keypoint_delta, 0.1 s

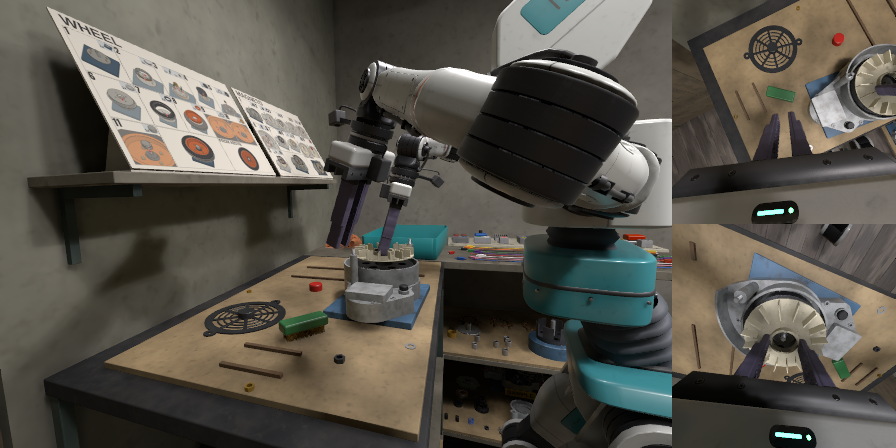R 116 155 795, -28 96 4, -16 0 -99, 53. L 2 90 558, -29 93 23, 61 0 79, 17. Base. Camera 1153, 0 11 99, 100 3 0

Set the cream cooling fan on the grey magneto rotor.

R501504500499500496501500505 L500500500 B500500500
